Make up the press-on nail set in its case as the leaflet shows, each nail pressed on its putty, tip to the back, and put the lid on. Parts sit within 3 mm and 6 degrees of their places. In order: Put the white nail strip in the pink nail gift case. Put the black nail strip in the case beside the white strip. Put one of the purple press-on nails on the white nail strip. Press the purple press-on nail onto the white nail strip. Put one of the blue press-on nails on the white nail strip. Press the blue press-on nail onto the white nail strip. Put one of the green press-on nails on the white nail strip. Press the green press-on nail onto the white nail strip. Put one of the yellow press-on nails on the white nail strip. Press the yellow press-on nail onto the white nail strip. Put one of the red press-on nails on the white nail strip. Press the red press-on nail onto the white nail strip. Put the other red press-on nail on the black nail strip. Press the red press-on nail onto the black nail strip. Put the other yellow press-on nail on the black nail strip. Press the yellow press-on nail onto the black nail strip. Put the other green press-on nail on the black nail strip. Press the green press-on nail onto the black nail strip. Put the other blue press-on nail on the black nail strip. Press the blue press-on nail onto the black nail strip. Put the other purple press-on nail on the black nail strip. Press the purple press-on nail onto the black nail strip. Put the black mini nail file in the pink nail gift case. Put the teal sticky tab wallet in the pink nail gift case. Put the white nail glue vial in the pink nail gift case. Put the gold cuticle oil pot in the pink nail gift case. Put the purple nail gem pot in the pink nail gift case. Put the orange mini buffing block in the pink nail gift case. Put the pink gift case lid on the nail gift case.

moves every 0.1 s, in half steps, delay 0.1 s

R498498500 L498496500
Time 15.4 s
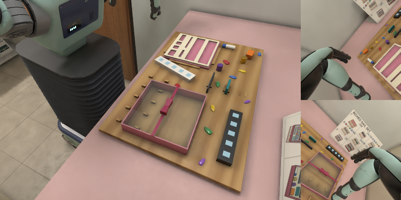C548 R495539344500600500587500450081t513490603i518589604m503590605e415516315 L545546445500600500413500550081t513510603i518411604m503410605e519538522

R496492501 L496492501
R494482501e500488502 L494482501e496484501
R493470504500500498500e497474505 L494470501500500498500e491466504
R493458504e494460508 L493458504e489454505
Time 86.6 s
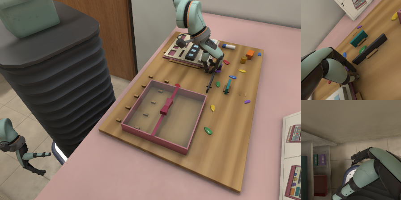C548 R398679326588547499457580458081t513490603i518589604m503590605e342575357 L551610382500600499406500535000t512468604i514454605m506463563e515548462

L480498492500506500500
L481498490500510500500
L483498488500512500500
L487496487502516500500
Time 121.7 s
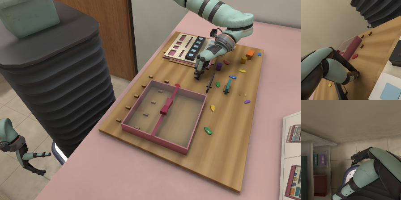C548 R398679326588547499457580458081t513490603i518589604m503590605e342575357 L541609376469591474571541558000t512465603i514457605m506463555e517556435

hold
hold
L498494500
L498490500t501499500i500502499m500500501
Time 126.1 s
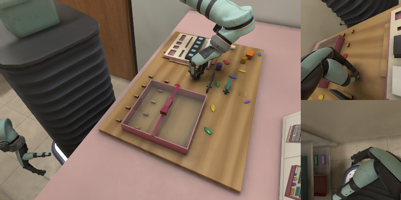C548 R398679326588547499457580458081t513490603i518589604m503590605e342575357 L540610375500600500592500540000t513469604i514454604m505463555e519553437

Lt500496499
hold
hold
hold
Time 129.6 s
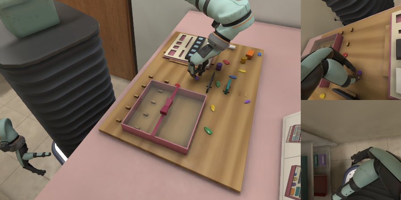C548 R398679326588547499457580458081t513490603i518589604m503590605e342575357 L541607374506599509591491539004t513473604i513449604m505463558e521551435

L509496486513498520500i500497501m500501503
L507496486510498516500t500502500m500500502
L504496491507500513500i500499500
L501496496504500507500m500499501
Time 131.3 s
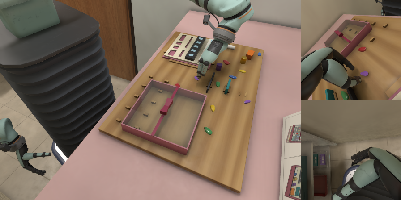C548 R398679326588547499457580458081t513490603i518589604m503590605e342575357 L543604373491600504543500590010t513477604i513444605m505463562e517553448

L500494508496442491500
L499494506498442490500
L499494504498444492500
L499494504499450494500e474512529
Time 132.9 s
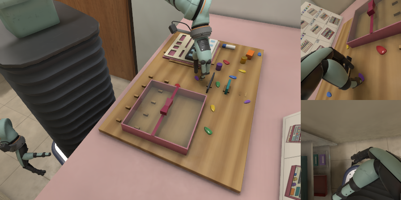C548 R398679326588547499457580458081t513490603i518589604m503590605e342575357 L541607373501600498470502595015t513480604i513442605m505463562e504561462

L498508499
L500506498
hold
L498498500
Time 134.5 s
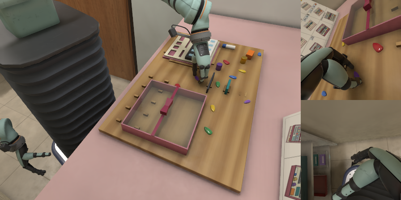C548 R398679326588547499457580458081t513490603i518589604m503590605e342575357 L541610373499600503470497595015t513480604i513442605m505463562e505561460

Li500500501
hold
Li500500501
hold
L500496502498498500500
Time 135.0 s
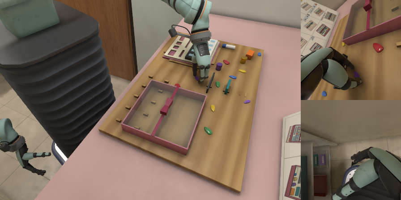C548 R398679326588547499457580458081t513490603i518589604m503590605e342575357 L541609373499600503470497595014t513480604i513442606m505463562e505561460

L500494502494498499500
L501492498
L501494494498500499500i500500499
L499498496
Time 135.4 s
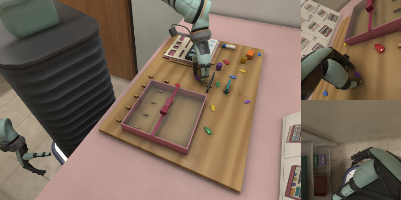C548 R398679326588547499457580458081t513490603i518589604m503590605e342575357 L541609373500600500469500595015t513480604i513442605m505463562e504561461

L500500498
L500502500
hold
L498500500
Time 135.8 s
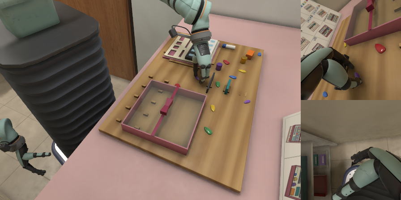C548 R398679326588547499457580458081t513490603i518589604m503590605e342575357 L541609373500600500469500595015t513480604i513442605m505463562e504561460

hold
hold
hold
hold
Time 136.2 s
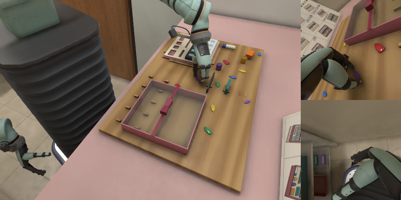C548 R398679326588547499457580458081t513490603i518589604m503590605e342575357 L541610373500600500469500595015t513480604i513442605m505463562e504562460

L498494500500494500500
L498490500500490500500
L498488500500492500500
L500488498
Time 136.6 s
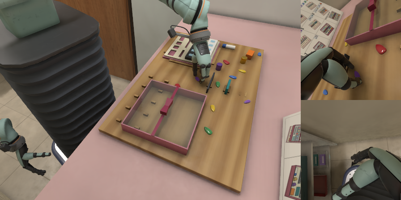C548 R398679326588547499457580458081t513490603i518589604m503590605e342575357 L541608373500600500464500593015t513480604i513442605m505463562e503562461

L501492496
L503496493
L501500496
L500502498
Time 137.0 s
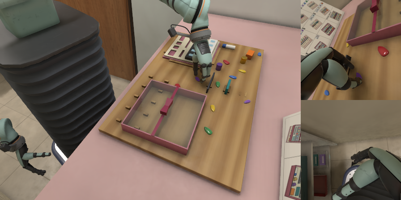C548 R398679326588547499457580458081t513490603i518589604m503590605e342575357 L542608372500600500464500593015t513480604i513442605m505463562e504562460

hold
L498500500
hold
L500500500
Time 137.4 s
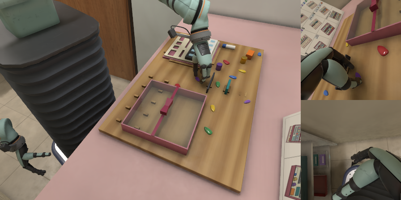C548 R398679326588547499457580458081t513490603i518589604m503590605e342575357 L541609372500600500464500593015t513480604i513442605m505463562e503562460

hold
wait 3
L498498499
hold
hold
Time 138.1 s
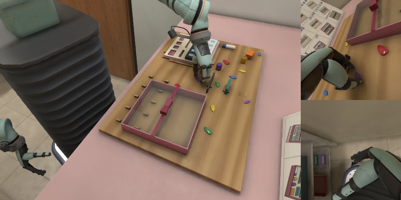C548 R398679326588547499457580458081t513490603i518589604m503590605e342575357 L541609372500600500464500593015t513480604i513442605m505463562e503562460

L500498500
hold
hold
hold
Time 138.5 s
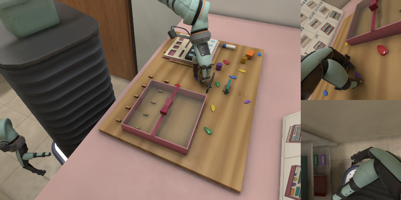C548 R398679326588547499457580458081t513490603i518589604m503590605e342575357 L542609372500600500464500593015t513480604i513442605m505463562e503562460

L498484500500494500500t500498500i500501500
L498470500500486500500t500499500
L499476502500472500500t500495499i500505499m500500499
L497488505500458500500t500497500i500503500m500501500
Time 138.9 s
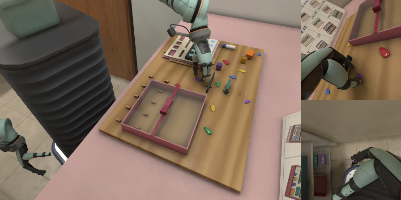C548 R398679326588547499457580458081t513490603i518589604m503590605e342575357 L542606372500600500457500590013t513479604i513443605m505463562e502563460

L495492505500450500500t500497500e461538484
L495494505501444498500t500501501i500499501m500500501
L497494505501442498500t500499500i500501500
L497494505502442500500t501494498i501507498m500500498
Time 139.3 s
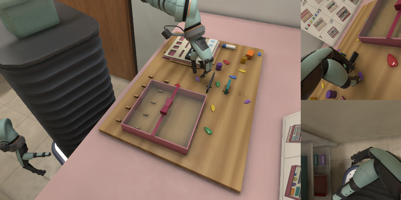C548 R398679326588547499457580458081t513490603i518589604m503590605e342575357 L541605373500600500425500567010t513476604i513445605m505464562e493571455

L495494505502442500500t500499500i500501500m500499500
L496494507502442500500t499501501m500500501
L495496505502442500500t499503501i499497501m500500501
L497494505501440498500
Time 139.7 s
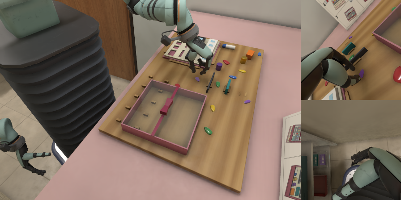C548 R398679326588547499457580458081t513490603i518589604m503590605e342575357 L540604375499600500404499529008t513475604i513446605m505463563e484579444

L497494505501440498500
L495496505502442500500e469512437
L495496505502448500500e491502453
L497496505502456500500e502500463
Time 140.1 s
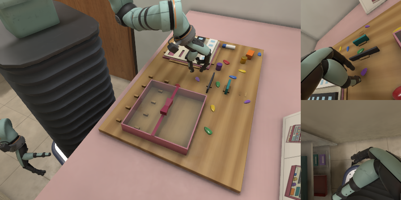C548 R398679326588547499457580458081t513490603i518589604m503590605e342575357 L540603376500600499401500485009t512476604i513446605m505463563e477582431

L499496502502466500500e504498472
L499496502502478500500e506498482
L500496500500488500500
hold
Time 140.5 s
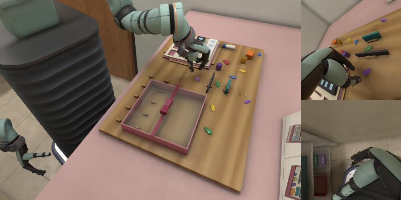C548 R398679326588547499457580458081t513490603i518589604m503590605e342575357 L539603377500600500407500463009t512476604i513446605m505463563e478582427

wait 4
L500498502
hold
hold
hold
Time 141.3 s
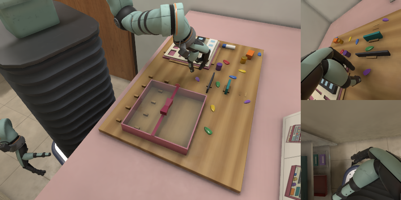C548 R398679326588547499457580458081t513490603i518589604m503590605e342575357 L540603377500600500407500462009t512476604i513446605m505463563e478582427

L503506495500502502500
L504514491499504504500
L506516488e516494507
L504516491499502502500e521494510
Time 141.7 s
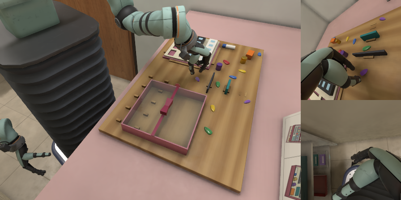C548 R398679326588547499457580458081t513490603i518589604m503590605e342575357 L540606375498600500407498464009t512476604i513446605m505463563e480581427

L503516493499502502500e514496507
L503514495499502502500e507498504
L501510498e505498505
L500508500
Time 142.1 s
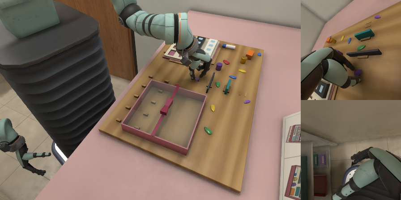C548 R398679326588547499457580458081t513490603i518589604m503590605e342575357 L541610374497600499406497465009t512476604i513446605m505463563e482580429

hold
hold
L498502500i500499500
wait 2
L500502500
hold
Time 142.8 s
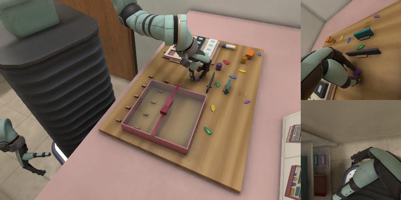C548 R398679326588547499457580458081t513490603i518589604m503590605e342575357 L541610374497600499406497465009t512476604i513446605m505463563e482580429

hold
Lt500495500i500503500
hold
Li500503500
Lt500496500i500504500
Lt500496500i500504500
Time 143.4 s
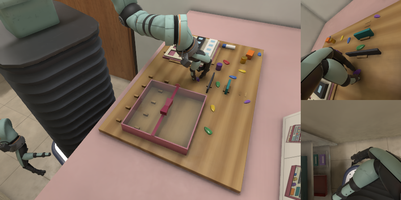C548 R398679326588547499457580458081t513490603i518589604m503590605e342575357 L541610374497600499406497465003t513471604i513447605m505463562e482580429

Lt500496500i501505500
Lt500496500i501506500
Lt500496500i501507500
Lt500496500i501508499
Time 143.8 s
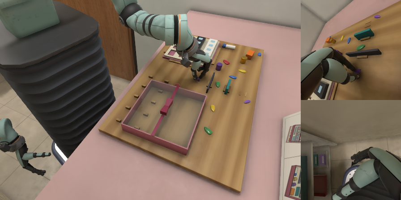C548 R398679326588547499457580458081t513490603i518589604m503590605e342575357 L541609374497600499406497465000t513467604i513449606m505463562e482580429

Lt500499500i501508499
Lt500497498i501509497m500500499
Lt501493497i502511496m500500497
hold
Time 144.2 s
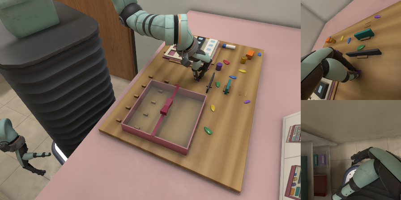C548 R398679326588547499457580458081t513490603i518589604m503590605e342575357 L541610374497600499406497465000t513465604i513453606m505463562e482580429

Lt501491497i502509497m500500497
Lm500500497
hold
hold
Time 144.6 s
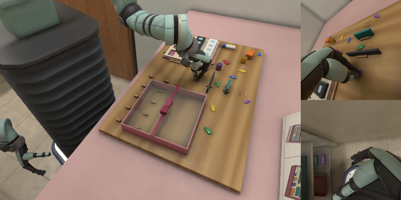C548 R398679326588547499457580458081t513490603i518589604m503590605e342575357 L541610374497600499406497465000t513465604i514454606m505463558e482580429

Lm500500497
hold
hold
Lm500500498
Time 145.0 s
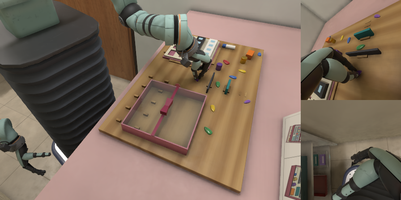C548 R398679326588547499457580458081t513490603i518589604m503590605e342575357 L541610374497600499406497465000t513465604i514454606m505463554e482580429

hold
hold
Lt502492497m500499499
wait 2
L498502499501500498500
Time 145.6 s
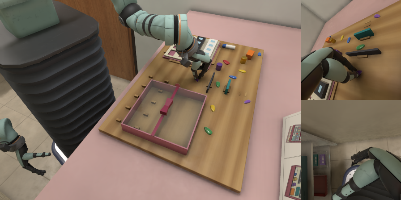C548 R398679326588547499457580458081t513490603i518589604m503590605e342575357 L541610374497600499406497465000t513465604i514454606m505462553e482580429

L497500497503500493500
L495498497505500487500
L493498497508500480500
L493496497507500478500
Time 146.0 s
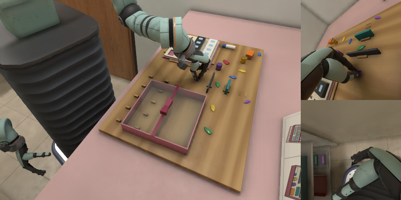C548 R398679326588547499457580458081t513490603i518589604m503590605e342575357 L540609374507600503407507465000t513465604i515454606m505462553e481581430

L496496499508500480500
hold
L498498500
hold
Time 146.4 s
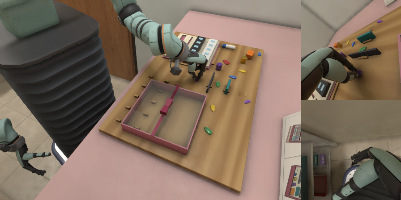C548 R398679326588547499457580458081t513490603i518589604m503590605e342575357 L540609374516599506408517465000t513465604i515454606m505462553e481581430

hold
L498498500505500487500
L496498499509500475500
L493498497510500473500
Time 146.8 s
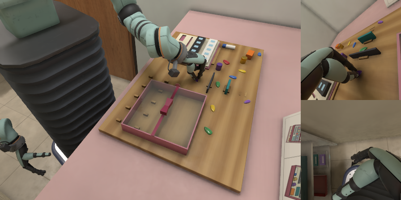C548 R398679326588547499457580458081t513490603i518589604m503590605e342575357 L540609374525596509410526466000t513465604i515454606m505462553e481581431

L493498497510500473500e505498503
L493500497510500471500
L496500499510500473500
L498500500507502484500t500496499i500505498
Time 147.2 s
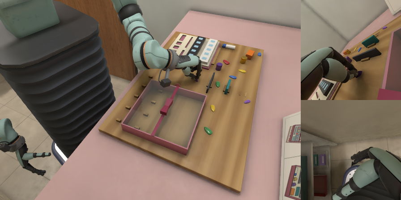C548 R398679326588547499457580458081t513490603i518589604m503590605e342575357 L539609373544588517418547469000t514462603i515456605m505462553e481581431

Lm500500501
hold
Lm500500502
hold
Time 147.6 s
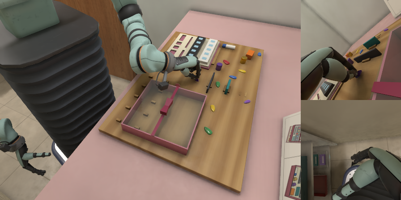C548 R398679326588547499457580458081t513490603i518589604m503590605e342575357 L539609373547587517419550470000t513462603i514455605m505462554e481581431

L500496502t500501500i500503499m500501502
L500490502500498502500t500508501i499496500m500501504
L502486501496498511500t500513501i499490500m500501506
L502482501492500518500t500512501m500500505
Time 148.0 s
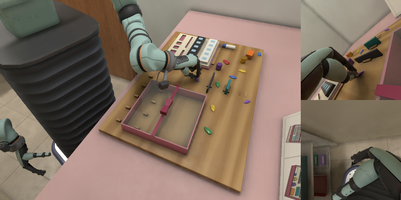C548 R398679326588547499457580458081t513490603i518589604m503590605e342575357 L539607373543589517417546469000t513469604i513452605m505464558e481581431

L501484504491500523500m500500504
L502486508490500527500
L502488510490500529500
L500488510490500529500e498500499
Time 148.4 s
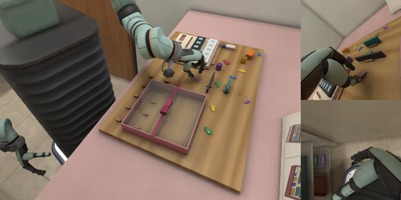C548 R398679326588547499457580458081t513490603i518589604m503590605e342575357 L539605375522597509409524466009t512476605i513446605m505463562e480581431

L500488510488500529500
L502488510488500527500
L502490508491500525500
L501492506494500518500
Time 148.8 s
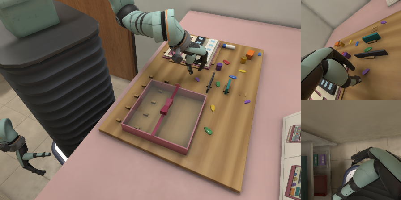C548 R398679326588547499457580458081t513490603i518589604m503590605e342575357 L539603376504600502406504465009t512476605i513446605m505463562e479581429

L499494504496500509500
hold
hold
hold
L507504494501504496500
